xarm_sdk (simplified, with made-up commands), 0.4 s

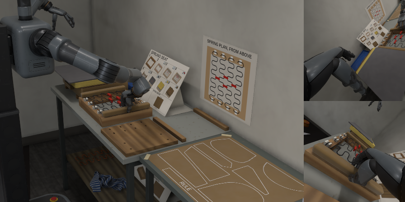R 489 -167 55, 2 22 -98, 7 97 22, 26, tips 17 25 123, 25 67 125, 6 68 124, -14 42 57. L 430 489 374, 16 -7 -98, -86 49 -18, 96, tips 17 13 122, 29 -106 123, 6 -107 125, -18 -107 121. Base. Camera -581 -1996 960, 52 77 -38, 83 -56 1
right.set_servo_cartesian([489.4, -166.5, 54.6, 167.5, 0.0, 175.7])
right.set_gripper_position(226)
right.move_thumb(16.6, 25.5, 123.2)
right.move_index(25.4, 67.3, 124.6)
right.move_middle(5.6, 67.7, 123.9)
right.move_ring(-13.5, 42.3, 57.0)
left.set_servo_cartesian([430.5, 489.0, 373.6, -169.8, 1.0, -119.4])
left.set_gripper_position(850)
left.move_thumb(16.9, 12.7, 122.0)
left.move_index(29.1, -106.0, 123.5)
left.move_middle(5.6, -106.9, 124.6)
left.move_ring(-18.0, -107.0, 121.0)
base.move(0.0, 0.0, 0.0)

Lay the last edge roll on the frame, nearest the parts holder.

right.set_servo_cartesian([488.9, -168.2, 55.0, 167.6, -0.1, 175.7])
right.set_gripper_position(261)
right.move_thumb(16.5, 22.8, 123.3)
right.move_index(25.4, 68.5, 124.6)
right.move_middle(5.6, 70.3, 124.2)
right.move_ring(-13.3, 41.5, 57.5)
left.set_servo_cartesian([431.2, 489.0, 373.4, -169.9, 0.9, -119.4])
left.move_thumb(16.8, 12.6, 122.0)
base.move(0.0, -0.1, 0.0)
